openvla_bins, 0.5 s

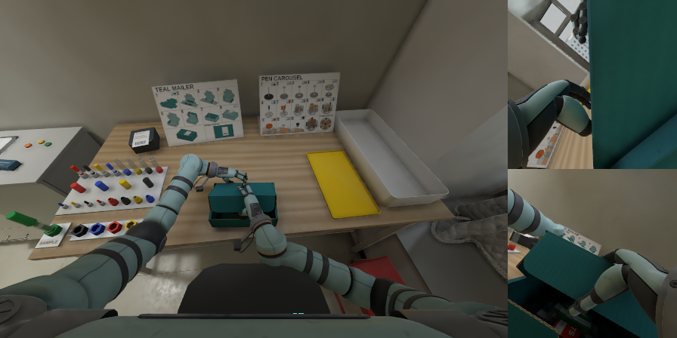R -44 109 591, -45 2 90, -1 -100 1, 81, tips 13 -9 104, 18 83 106, 4 87 106. L -61 58 720, 47 50 73, -88 29 37, 36, tips 13 -15 104, 18 -64 106, 4 -64 105. Base. Head 0 49. Camera 664, 0 -62 -78

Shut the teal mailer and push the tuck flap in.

128 128 129 128 128 128 255 128 125 127 128 129 127 128 129 128 128 128 128 128 128 128 114 128 128 128 129 129 127 128 128 128 128 128 128 128 128
